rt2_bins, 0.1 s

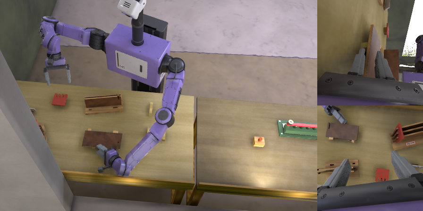R 429 -269 311, 43 29 -85, 61 -79 4, 94. L 575 26 42, -33 -88 -33, -44 -16 88, 26. Base. Camera 1200 557 1666, -53 -18 -83, -40 91 6

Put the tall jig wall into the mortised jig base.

0 128 128 128 128 128 128 0 126 127 128 128 128 128 184 128 128 128
